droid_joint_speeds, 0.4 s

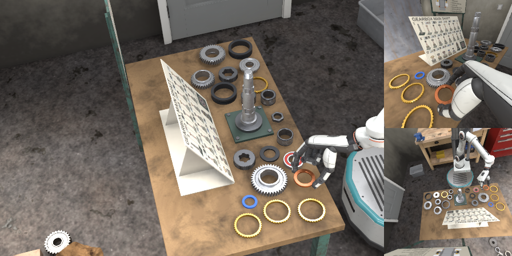R joints -38 8 106 -73 59 123, 651 271 55, 48 30 -82, 55 -84 1, 42, tips 22 23 177, 22 109 178, 9 64 89, -14 60 80, -31 59 72. Torso joints 237. Camera 1065 1255 1510, -4 -66 -75, -98 15 -9

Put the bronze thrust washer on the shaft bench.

[-0.01, 0.08, 0.10, -0.10, -0.10, 0.25, 0.80, 0.000, 0.000, 0.000, 0.000, 0.000, 0.000, 0.000, 0.000, 0.000, 0.000, 0.000, 0.000, 0.000, 0.000, 0.000, 0.000]
